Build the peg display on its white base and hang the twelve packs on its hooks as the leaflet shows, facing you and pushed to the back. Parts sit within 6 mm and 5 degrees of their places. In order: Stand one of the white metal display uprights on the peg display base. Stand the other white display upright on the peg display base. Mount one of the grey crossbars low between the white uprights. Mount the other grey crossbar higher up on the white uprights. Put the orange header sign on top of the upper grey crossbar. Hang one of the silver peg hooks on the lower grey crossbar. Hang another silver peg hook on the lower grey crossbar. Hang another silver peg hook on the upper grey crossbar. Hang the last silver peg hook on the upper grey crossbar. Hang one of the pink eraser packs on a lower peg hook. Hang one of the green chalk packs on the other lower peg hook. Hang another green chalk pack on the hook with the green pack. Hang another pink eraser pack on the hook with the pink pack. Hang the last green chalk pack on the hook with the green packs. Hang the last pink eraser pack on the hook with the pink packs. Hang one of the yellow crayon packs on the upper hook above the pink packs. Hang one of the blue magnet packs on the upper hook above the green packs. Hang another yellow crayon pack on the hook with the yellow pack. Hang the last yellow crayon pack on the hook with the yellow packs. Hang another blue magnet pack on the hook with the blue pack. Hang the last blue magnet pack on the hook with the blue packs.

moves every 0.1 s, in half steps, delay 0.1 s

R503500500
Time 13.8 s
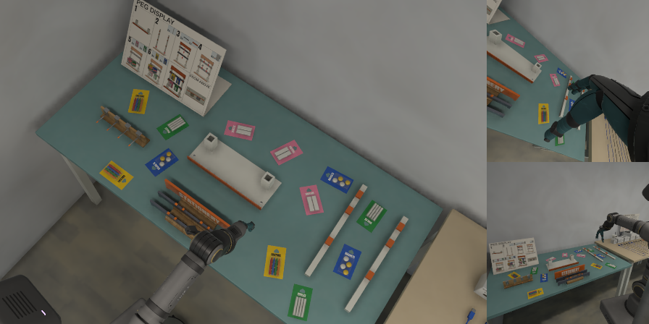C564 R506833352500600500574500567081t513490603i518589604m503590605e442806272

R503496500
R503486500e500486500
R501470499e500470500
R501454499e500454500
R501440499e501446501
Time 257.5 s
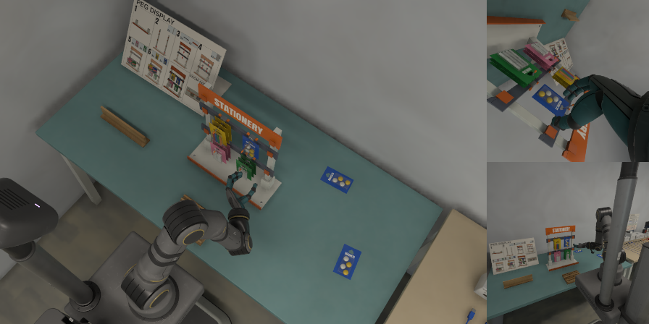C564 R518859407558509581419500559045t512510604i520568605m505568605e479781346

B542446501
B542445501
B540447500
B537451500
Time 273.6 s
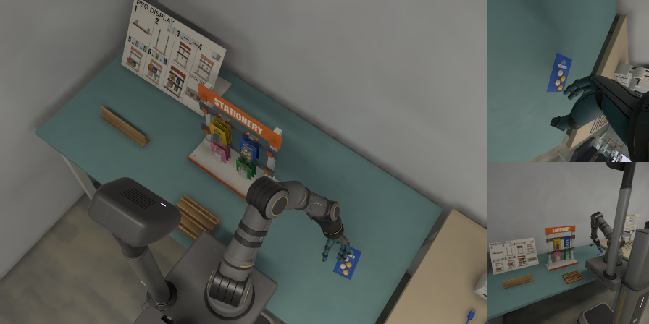C564 R589899356476576439593537510048t512509605i521570606m506570606e526794367

R566520496551572450500
R556524495546566454500
R540526496538556459500
R526528495531544466500
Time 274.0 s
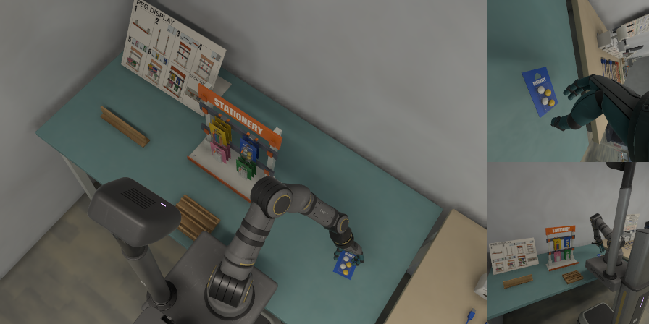C564 R599903356480593469597515481048t512509605i521570606m506570606e529798369

R514526496522532474500
R508522497516522480500
R503514498
hold
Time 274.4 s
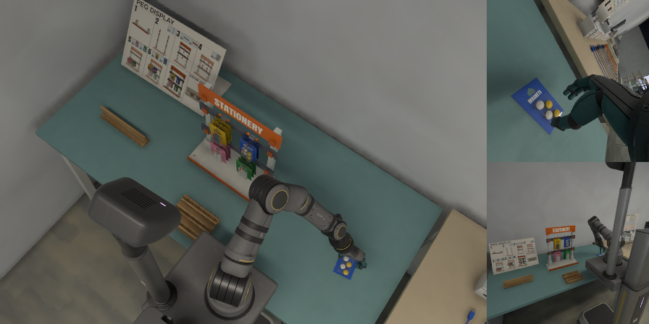C564 R604908357494599490591502459048t512509605i521570606m506570606e528804374

R500502500502502499500
R500500500
hold
hold
hold
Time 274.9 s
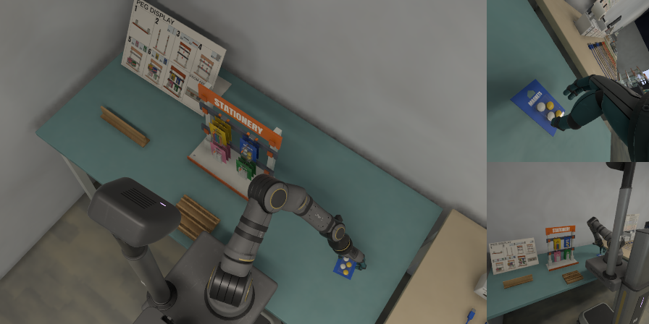C564 R604908357496600492590500456048t512509605i521570606m506570606e527805375

R500500500
R498500501
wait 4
R502522499
R502542499
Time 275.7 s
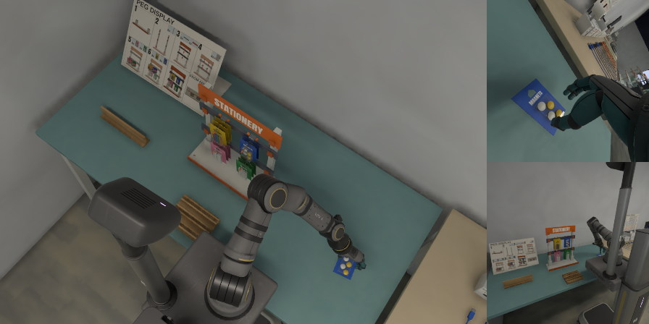C564 R603909357496600492590500456048t512509605i521570606m506570606e527805375

R501556497
R502554499t500504500i499498500m500497500
R499538498t500506500i499495500m500494500
R500522500
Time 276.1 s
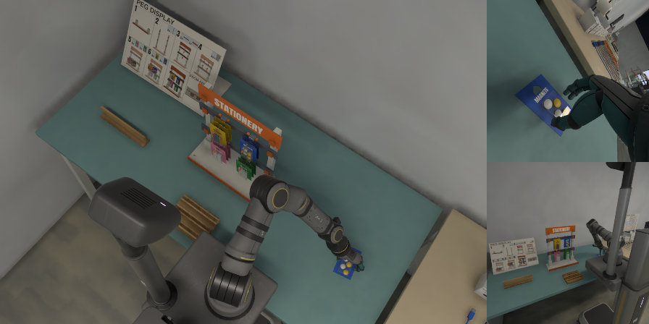C564 R604915357496600492590500456047t512510605i520569606m506570606e529810377

Rt500505500i500495500m500494500
Rt500504500i500494500m500494500
Rt501500500i500499500m500499500
Rt501505499i500498499m499498498
